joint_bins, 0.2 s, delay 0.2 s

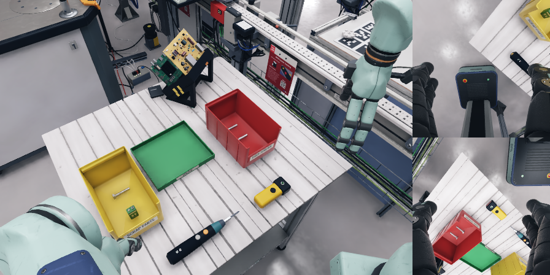R joints 12 -24 -37 128 -51 70 -140, 175 -550 1056, -1 0 -100, 8 100 0, 152, tips 0 -88 177, 15 87 179, -15 87 179. L joints -39 52 -12 75 -30 77 103, 608 -81 1011, 0 0 -100, 0 -100 0, 152, tips 0 92 177, 15 -91 178, -15 -91 178. Torso joints 520. Camera 425 -17 1592, 12 -61 -79, -98 -18 -2

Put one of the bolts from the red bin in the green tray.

128 152 120 118 151 114 164 206 128 131 128 128 122 128 128 123 128 128 128 128 128 128 128 128 255 128 128 128 128 128 128 128 128 128 128
